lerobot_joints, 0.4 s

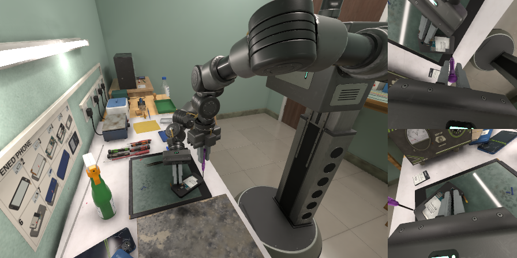R joints 66 -6 -113 35 -7 34 -113, 618 155 29, 5 86 -51, 100 -5 0, 8. L joints 99 17 -119 98 -63 5 -75, 520 148 122, 0 0 -100, -91 -41 0, 16. Torso joints 740. Camera 636 651 521, -14 -87 -48, -99 16 0
{"right_j1.pos": 65.8, "right_j2.pos": -6.3, "right_j3.pos": -112.7, "right_j4.pos": 35.3, "right_j5.pos": -6.6, "right_j6.pos": 34.1, "right_j7.pos": -112.5, "right_grip.pos": 7, "left_j1.pos": 99.3, "left_j2.pos": 16.8, "left_j3.pos": -119.1, "left_j4.pos": 98.0, "left_j5.pos": -62.8, "left_j6.pos": 5.3, "left_j7.pos": -75.3, "left_grip.pos": 15, "t1.pos": 739.5}

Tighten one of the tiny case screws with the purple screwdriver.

{"right_j1.pos": 65.8, "right_j2.pos": -6.4, "right_j3.pos": -112.8, "right_j4.pos": 35.2, "right_j5.pos": -6.9, "right_j6.pos": 34.1, "right_j7.pos": -112.4, "right_grip.pos": 8, "left_j1.pos": 95.6, "left_j2.pos": 18.4, "left_j3.pos": -112.2, "left_j4.pos": 96.6, "left_j5.pos": -69.1, "left_j6.pos": 3.0, "left_j7.pos": -21.9, "left_grip.pos": 0, "t1.pos": 738.0}
